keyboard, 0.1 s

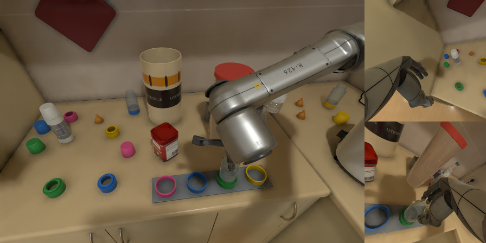R 146 420 306, 7 100 0, 38 -2 93, 38, tips 14 22 134, 26 77 136, 6 76 135, -11 46 60. L -399 144 160, 0 100 -1, 80 -1 -61, 59, tips 12 -13 134, 26 -89 135, 6 -89 135, -11 -43 71. Base. Head -8 42. Camera 545, 0 67 74, 100 0 0

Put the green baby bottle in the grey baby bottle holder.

R> d2 r9 w1 q1 z3 thumb 0 -1 0 index 0 1 0 middle 0 1 0
